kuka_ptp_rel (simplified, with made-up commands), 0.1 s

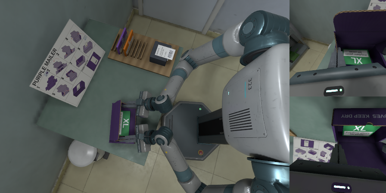R joints 15 16 -56 119 -24 -87 63, 557 -59 128, 80 -5 -60, 10 99 6, 2. L joints 8 19 -47 123 -25 -85 60, 549 129 126, 79 11 -60, 18 -98 6, 2. Torso joints 888. Base. Camera 423 118 1055, 2 -24 -97, -100 -7 -1

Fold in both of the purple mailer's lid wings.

R: PTP_REL {A1 -1.13, A2 1.44, A3 -1.58, A4 -1.50, A5 -4.98, A6 4.07, A7 2.94}
R: GRIP(0.0)
L: PTP_REL {A1 -1.56, A2 1.09, A3 -1.04, A4 -1.71, A5 -5.11, A6 4.48, A7 3.59}
L: GRIP(0.5)
